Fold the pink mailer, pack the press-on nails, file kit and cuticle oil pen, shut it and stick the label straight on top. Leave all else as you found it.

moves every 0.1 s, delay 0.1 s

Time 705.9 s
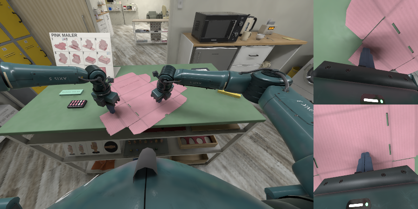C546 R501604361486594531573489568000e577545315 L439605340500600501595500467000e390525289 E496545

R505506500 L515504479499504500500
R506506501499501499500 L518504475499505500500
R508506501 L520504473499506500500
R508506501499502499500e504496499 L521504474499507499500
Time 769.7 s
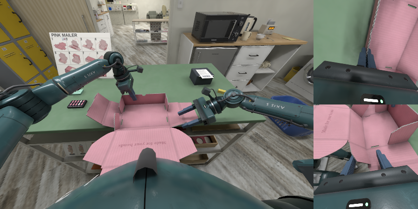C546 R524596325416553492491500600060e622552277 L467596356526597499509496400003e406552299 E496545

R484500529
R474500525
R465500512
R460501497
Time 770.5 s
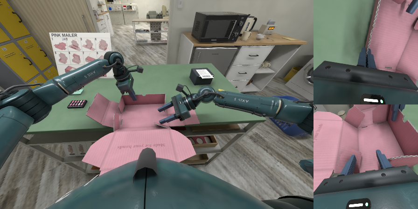C546 R499596325416553493491500600060e610555293 L468596356526597498508496400003e407552299 E496545

R514500507
R528499514500500501500
R535498511504500504500
R536497504508499508500
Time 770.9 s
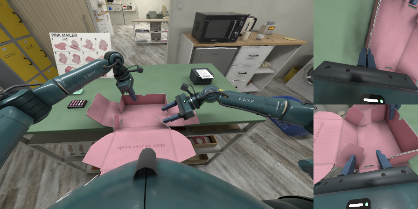C546 R509595329414551494491497600060e615555287 L468596356526597498508496400003e407552299 E496545

R537496501510499510500
R534496500510499510500
R520497499507500506500
R507499500
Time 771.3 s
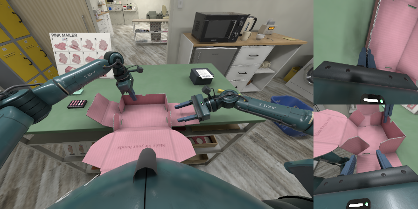C546 R523593328408540500492482598060e622556275 L468596356526597498508496400003e406552299 E496545

hold
hold
hold
hold
R499500497505498504540
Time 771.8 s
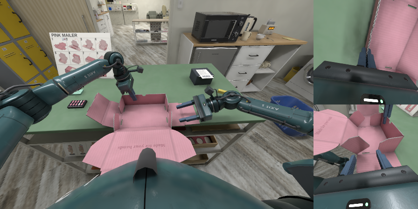C546 R523593328408540499491481598060e622556275 L468596356526597498508496400003e407552299 E496545

R499500493510497508540
R500500492511497510540
R499499492511497510537
R499499492511497509500
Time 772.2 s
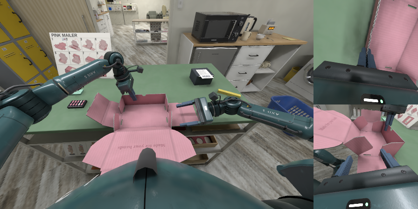C546 R522593325404527500491466594091e623559271 L468596356526597498508496400003e407552299 E496545

R499499491512497509500e501506493 L500502500
R499499491512496510500e500507495 L500502499504499500500
R497499491511496509500 L500502498506499501500
R484499494507498505500 L500502499504500500500
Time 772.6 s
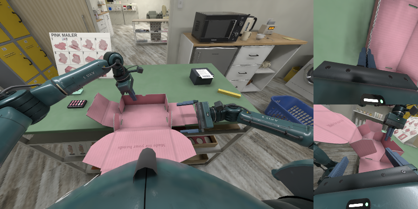C546 R521592321401513499492448585110e623563268 L468596355525597503508501400003e405552298 E496545

R470500496
R463500497 L500502500
R465499500498500500500
R478494512488500499500
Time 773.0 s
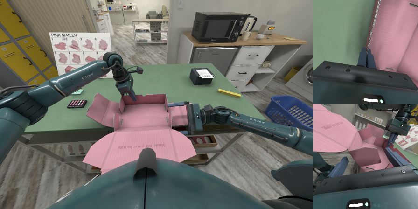C546 R507592320401512499492448585110e618569274 L468596355525597504508502400003e404552298 E496545

R492488526478500498500
R497488534476500498500
R497491535480500498500e485492526
R498496524488501499500e489494518
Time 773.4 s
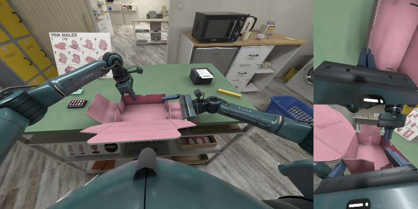C546 R505588333401514494490477597110e612566285 L468596356526597504509501400003e404552298 E496545

R499500511496501500500 L501502499501500501500
R499504505
R499506504
R499508503 L503502497
